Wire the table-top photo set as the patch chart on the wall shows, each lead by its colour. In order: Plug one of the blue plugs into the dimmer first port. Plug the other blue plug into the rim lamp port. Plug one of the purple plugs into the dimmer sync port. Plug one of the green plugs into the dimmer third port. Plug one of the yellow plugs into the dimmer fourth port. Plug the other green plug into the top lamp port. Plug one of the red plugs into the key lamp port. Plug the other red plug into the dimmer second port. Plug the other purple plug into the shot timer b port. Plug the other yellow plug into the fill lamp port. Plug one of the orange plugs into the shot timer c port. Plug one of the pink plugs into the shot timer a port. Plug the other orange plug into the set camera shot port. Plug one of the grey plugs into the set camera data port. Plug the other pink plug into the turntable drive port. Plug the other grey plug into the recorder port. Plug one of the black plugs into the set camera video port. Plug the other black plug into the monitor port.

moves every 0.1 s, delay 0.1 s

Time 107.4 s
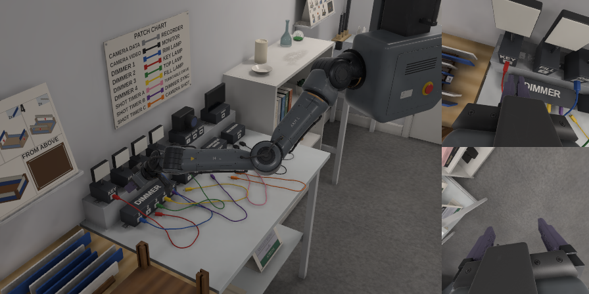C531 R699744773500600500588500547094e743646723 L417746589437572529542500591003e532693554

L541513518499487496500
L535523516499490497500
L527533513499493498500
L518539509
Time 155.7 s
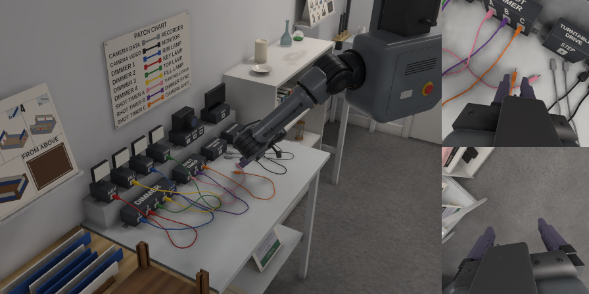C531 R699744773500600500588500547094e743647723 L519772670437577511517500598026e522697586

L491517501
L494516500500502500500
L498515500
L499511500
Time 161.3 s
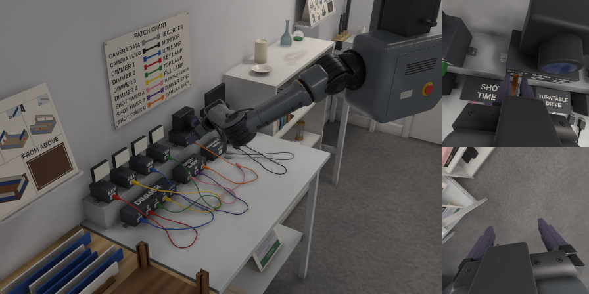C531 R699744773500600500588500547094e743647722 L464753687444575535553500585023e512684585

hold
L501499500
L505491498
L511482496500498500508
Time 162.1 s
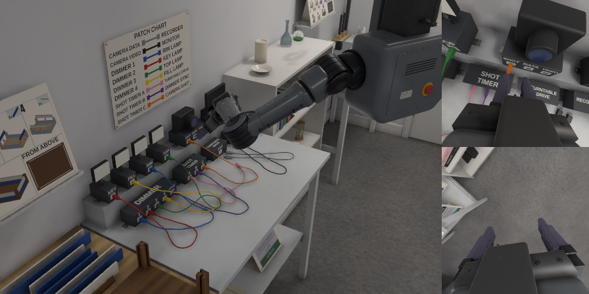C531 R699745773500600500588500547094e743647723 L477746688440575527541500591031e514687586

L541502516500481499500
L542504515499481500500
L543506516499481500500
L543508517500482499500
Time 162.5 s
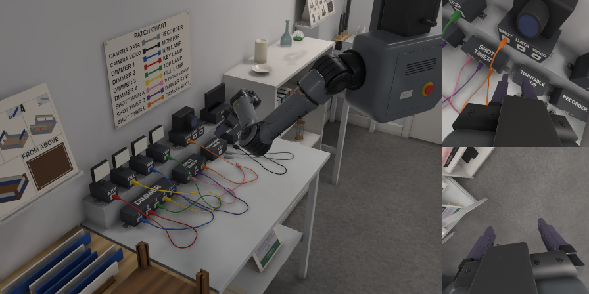C531 R699744773500600500588500547094e743647723 L492747694436576512518500598031e528704602

L539520515500484499500
L533532512500488500500
L521540507500493500500
L510542504500498500500
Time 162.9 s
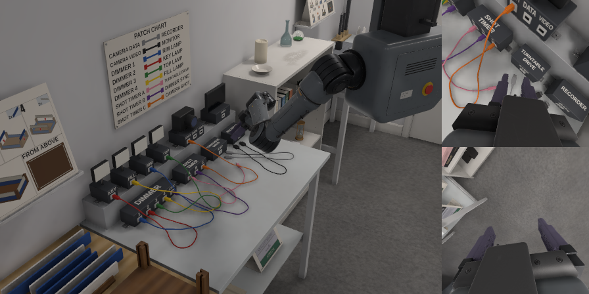C531 R699744773500600500588500547094e743647723 L511758701436576496493500600031e537708616

L503533502
L498522501
L495513500e497495506
L493507500e497495504
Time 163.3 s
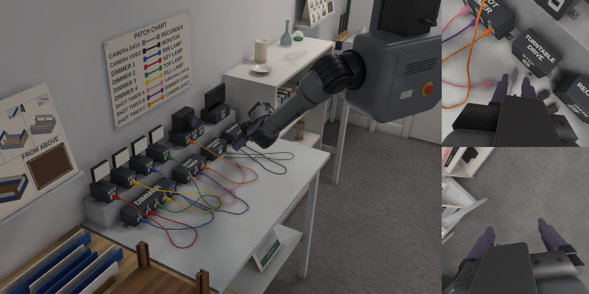C531 R699744773500600500588500547094e743647723 L511771702435576495492500600031e536706620

L494503500
hold
hold
hold
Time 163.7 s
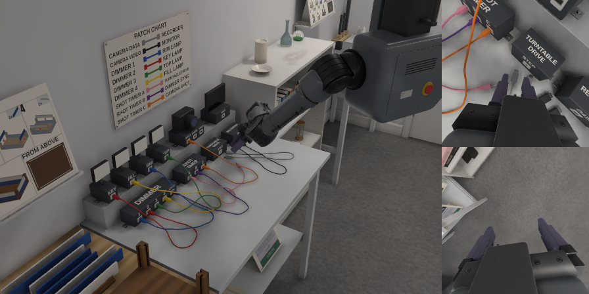C531 R699744773500600500588500547094e743647723 L510773701436576495492500600031e535705621

hold
L497507500500503500500
L493514500500506500500
L492517500500506500500
L494517500500505500500
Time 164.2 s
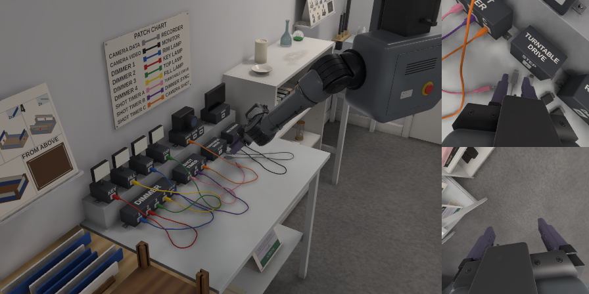C531 R699744773500600500588500547094e743647723 L508776702436576498497500600031e533703621

L497515500
L499511500
L501506501
hold
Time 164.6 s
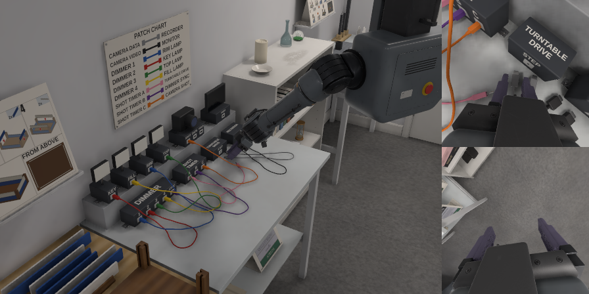C531 R699744773500600500588500547094e743647723 L506782702435576501501500600031e532702622

L500500500
L499500499500500500469
hold
L500500500
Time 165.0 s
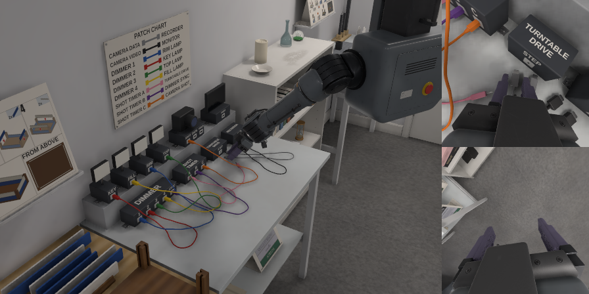C531 R699744773500600500588500547094e743647723 L506783702435576501501500600031e532702622

hold
hold
hold
L500498500
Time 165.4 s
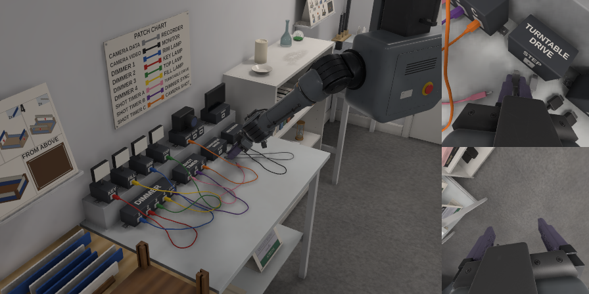C531 R699744773500600500588500547094e743647723 L506783702435576501501500600016e532702622

L500490500
L500479500
L500467500
L500457500
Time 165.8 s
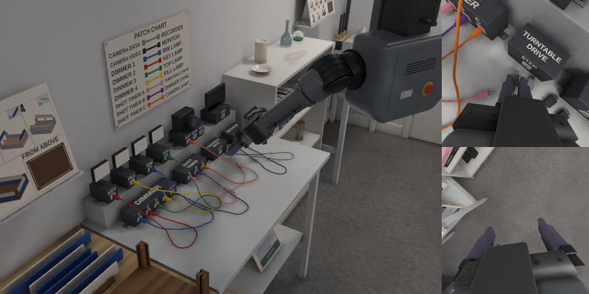C531 R699744773500600500588500547094e743647723 L507776702436577501501500600016e531702620

L500452500
L497452499499502500500
L488462496499507500500e501504488
L478473492500512501500e489496482
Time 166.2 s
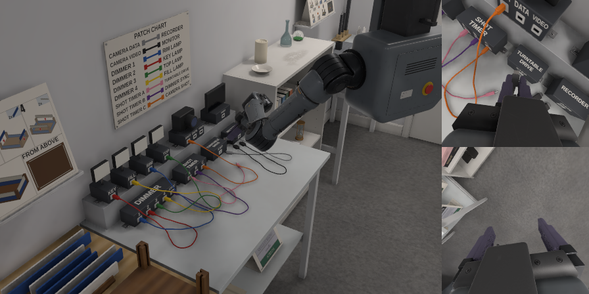C531 R699744773500600500588500547094e743647723 L506756701436577503504500600016e534706614

L472485489500515501500e478487475
L471494488500517500500e470477472
L472496489500518500500
L471496489500518500500
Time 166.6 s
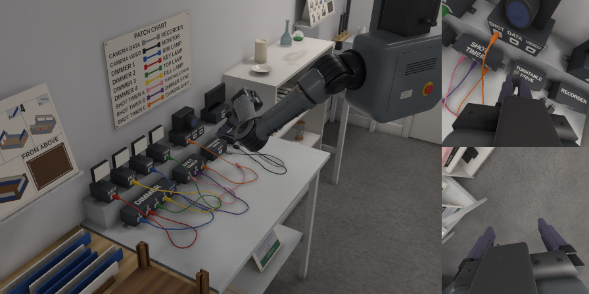C531 R699744773500600500588500547094e743647723 L494750697438576518528500596016e525700604

L472498490500517499500
L473501492500516499500
L478507498500511500500
L483512503501505500500
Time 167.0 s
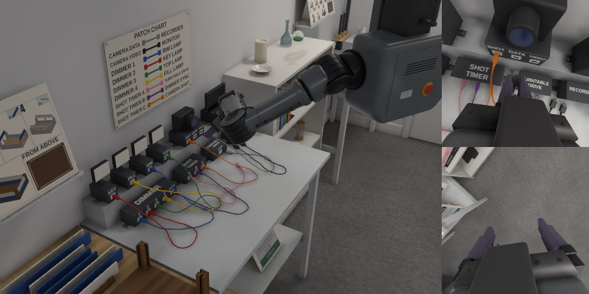C531 R699744773500600500588500547094e743647722 L481750692444576532550501586016e513685592

L488510506
L490505505
L494502502
L498501501
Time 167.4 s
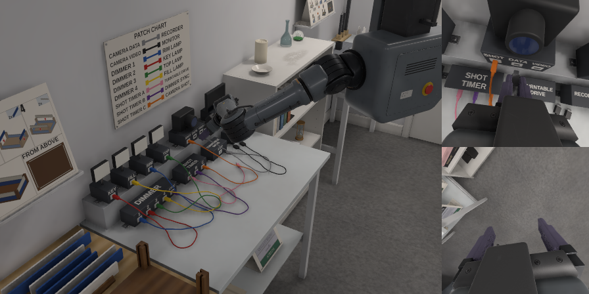C531 R699744773500600500588500547094e743647722 L476753695445576534552500585016e512684592

hold
hold
hold
L497500502
L494500504
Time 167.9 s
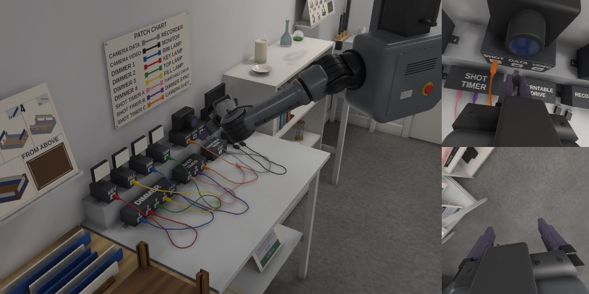C531 R699744773500600500588500547094e743647722 L476753695445576534552500585016e512684593

L492500505
L492500505
L491499504
L490497505501499501500
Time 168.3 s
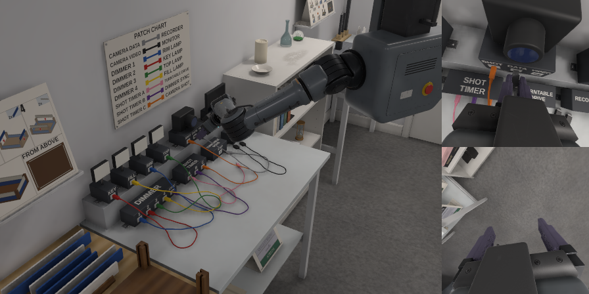C531 R699744773500600500588500547094e743647723 L473753697445576534553500585016e512685595

L487496506
L486494507502498502500
L487494506
L490494504502499502500
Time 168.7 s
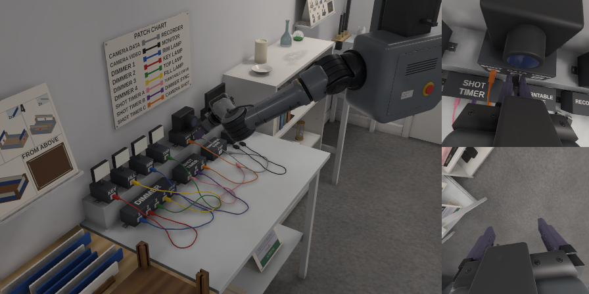C531 R699745772500600500588500547094e743647722 L471753698445577533552500585016e512685596

L493496503501500502500
L497498502500501501500
hold
L498498502
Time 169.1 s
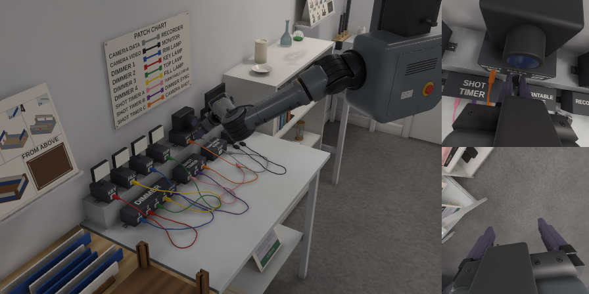C531 R699744773500600500588500547094e743647722 L471753698446577533552500585016e512685596

hold
hold
L498498501
L499499501501500501513
hold
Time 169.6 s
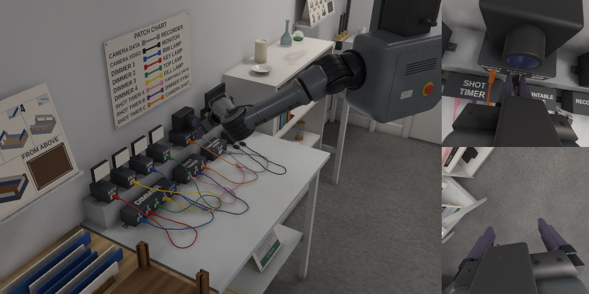C531 R699744773500600500588500547094e743647723 L471753698445577533553500585016e512685596

hold
hold
hold
L501500499
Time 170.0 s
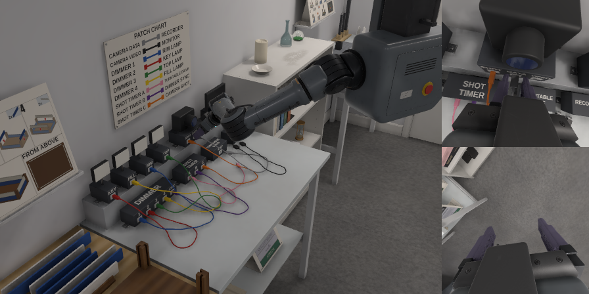C531 R699744773500600500588500547094e743647722 L471753698445576534552500585029e512685596

L501499499
L504491497
L510483494500501500471
L522483491500506500500e494489484
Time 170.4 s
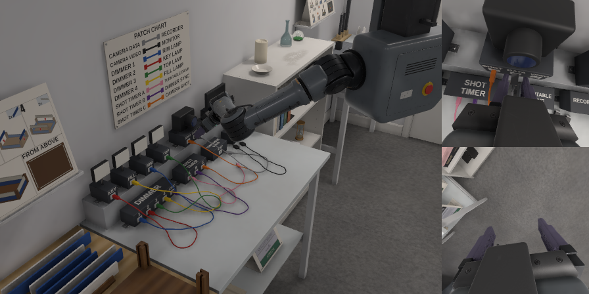C531 R699744773500600500588500547094e743647722 L473750697445576534553500585029e512684595

L533488489500512500500
L538495488499516500500
L541501489499517499500
L541504490500518499500
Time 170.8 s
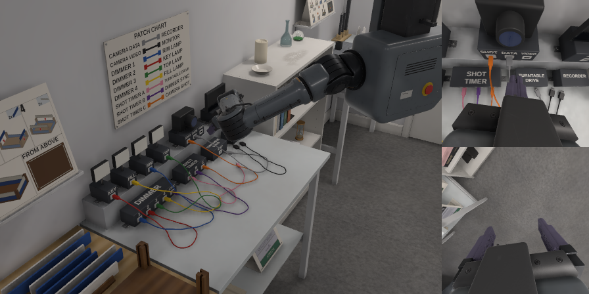C531 R699744773500600500588500547094e743647722 L487746692452576544568501573000e509679586

L541505489500518499500
L542507488500518500500
L542511489500517500500
L536523490500513500500
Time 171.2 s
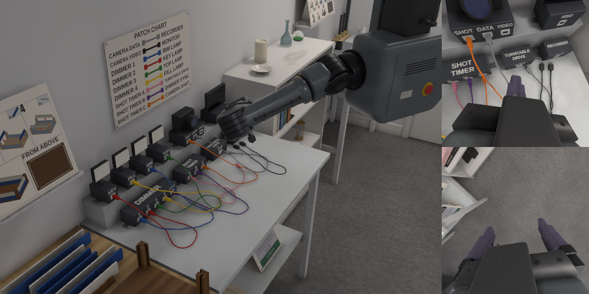C531 R699744773500600500588500547094e743647722 L506749687466577555585501552000e509674577

L527535493500509499500
L516540495
L507539497
L503538499e509518507
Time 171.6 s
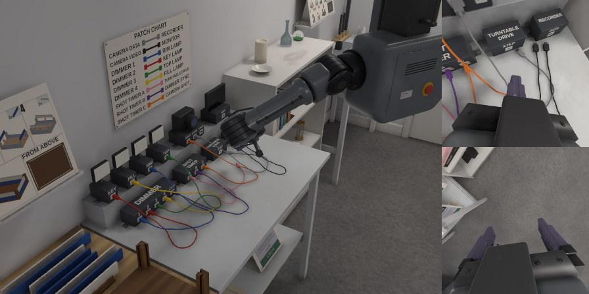C531 R699744773500600500588500547094e743647722 L516764684473577558590500543000e512678575

L501535500
L500528500
L500521499500500500525
L500511499
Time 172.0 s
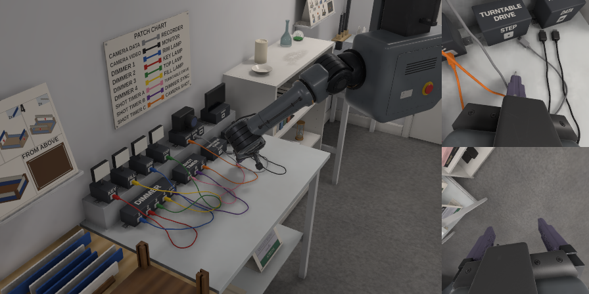C531 R699744773500600500588500547094e743646723 L516778684473577558590500543000e516686577

hold
hold
L500500500
hold
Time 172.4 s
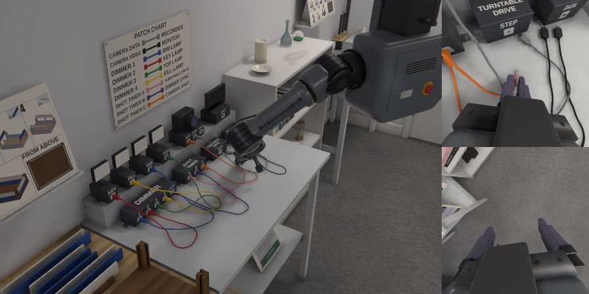C531 R699744773500600500588500547094e743646723 L516780684473577558590500543019e516688578

hold
hold
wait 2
L500502500500501501500
L501504500501502501500
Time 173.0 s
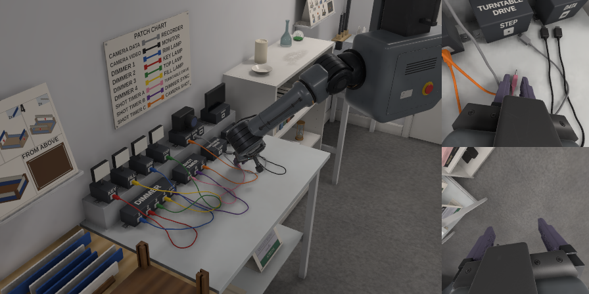C531 R699744773500600500588500547094e743646723 L516780684473577558590500543025e516688578

L501506500501502500500
L501507500
L500505501
hold
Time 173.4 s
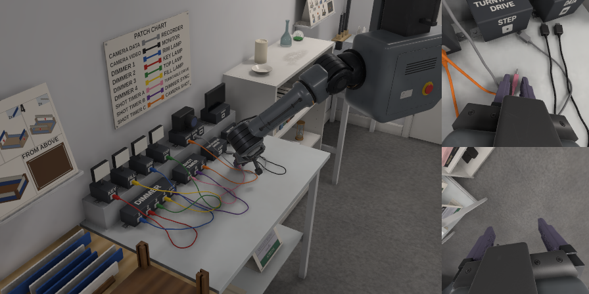C531 R699744773500600500588500547094e743646723 L517782684474576559591500541025e517689578

hold
L500500499500500500475
hold
hold
hold
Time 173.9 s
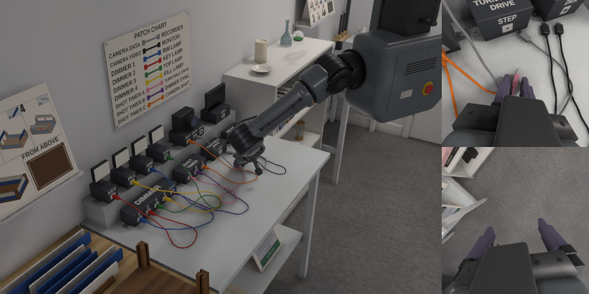C531 R699744773500600500588500547094e743646723 L516783684474576559591500541025e517689578

hold
hold
hold
hold
L500488500
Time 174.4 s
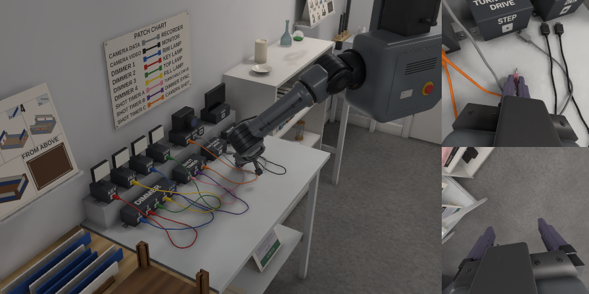C531 R699744773500600500588500547094e743646723 L517783684474576559591500541010e517689578

L500475501
L499462501
L499454502500499500500
L496459506500494500500
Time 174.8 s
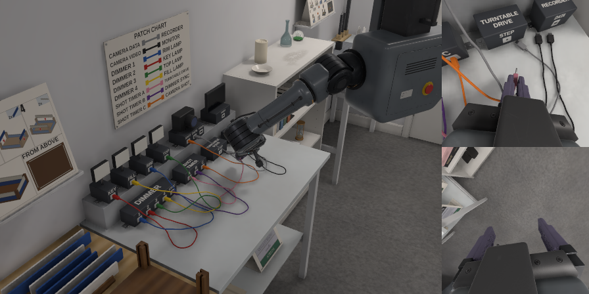C531 R699744773500600500588500547094e743646723 L517773684474576559591500541010e515684576

L494471512500488500500e496498510
L493485517500484500500
L491495519500482500500
L491500519500481500500
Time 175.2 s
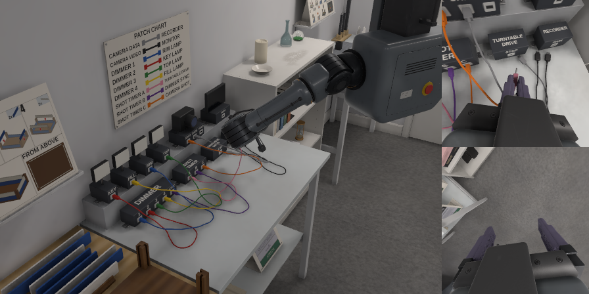C531 R699744773500600500588500547094e743647723 L514759690463576553582500558010e513682579

L492501519500481500500
L492501518500481500500
L492505517500481500500
L493523514500486500500e510513528
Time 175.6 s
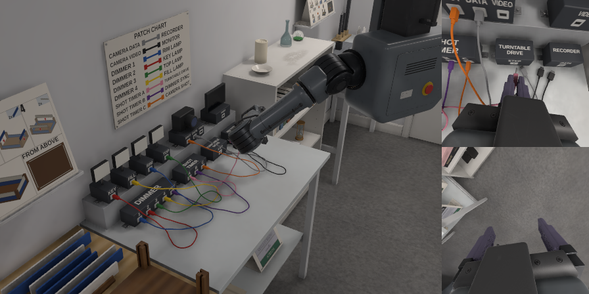C531 R699744773500600500588500547094e743647723 L510760698449576540562500579010e518693590

L496539509500492500500e505506525
L496539504
L497532502
L495519502
